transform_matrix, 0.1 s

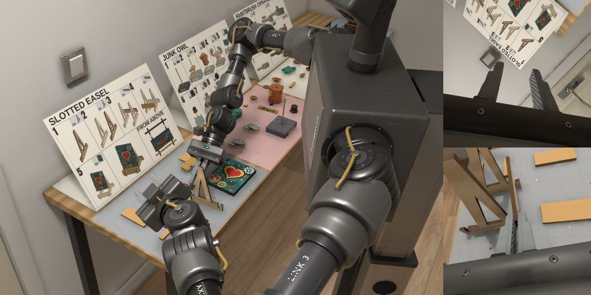R 422 -131 903, 29 76 -58, 93 -36 0, 5. L 493 125 1105, 57 -77 -29, 59 63 -51, 39. Base. Camera 276 853 1791, 6 -79 -61, -100 -9 3
right matrix: 0.212 0.932 0.295 0.422 0.545 -0.363 0.756 -0.131 0.811 0.001 -0.585 0.903; gripper: 0.005
left matrix: -0.573 0.587 0.572 0.493 -0.124 0.628 -0.768 0.125 -0.810 -0.511 -0.287 1.105; gripper: 0.039
base: 0.000 0.000 0.000

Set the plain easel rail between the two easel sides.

right matrix: 0.214 0.931 0.295 0.422 0.544 -0.365 0.756 -0.130 0.811 -0.001 -0.585 0.902; gripper: 0.000
left matrix: -0.574 0.586 0.572 0.493 -0.124 0.628 -0.768 0.124 -0.810 -0.512 -0.287 1.105
